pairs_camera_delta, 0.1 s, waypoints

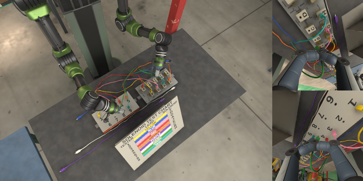R -106 115 1038, 22 21 95, -93 -25 27, 0, tips 0 -14 146, 12 -21 98, -12 6 142. L 111 -102 1115, -19 57 80, 6 82 -57, 0, tips 0 14 146, 12 22 98, -12 -7 143. Base. Camera 1979, 1 -38 -93

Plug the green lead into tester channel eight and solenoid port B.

R: position x=+3 y=+20 z=+29 rotation rx=+3.8 ry=+5.8 rz=-3.6 grip=+1 thumb thumb_x=+0 thumb_y=+12 thumb_z=-5 index index_x=+0 index_y=+0 index_z=+0 middle middle_x=+0 middle_y=-16 middle_z=-9 | L: position x=-12 y=+17 z=+29 rotation rx=-3.6 ry=-6.2 rz=+2.3 thumb thumb_x=+0 thumb_y=-13 thumb_z=-5 index index_x=+0 index_y=+0 index_z=-1 middle middle_x=+0 middle_y=+17 middle_z=-10 | base forward=+0 left=+0 turn_left=+0.0
